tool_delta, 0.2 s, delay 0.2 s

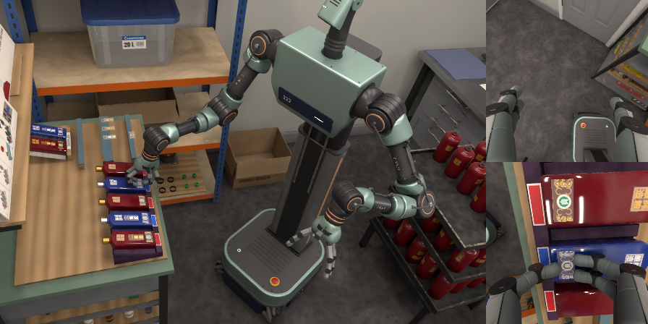R -229 1270 1092, -27 96 -8, -92 -28 -27, 16, tips 0 -17 129, 12 16 131, -12 15 130. L 350 1119 725, -30 90 -32, -73 0 68, 126, tips 0 75 145, 12 -74 147, -12 -74 147. Base. Camera 1331, 9 71 70, 99 -13 0

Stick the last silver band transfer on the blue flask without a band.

R498500501500500500499t500500500i500500499m500501500 L500500500 B500500500
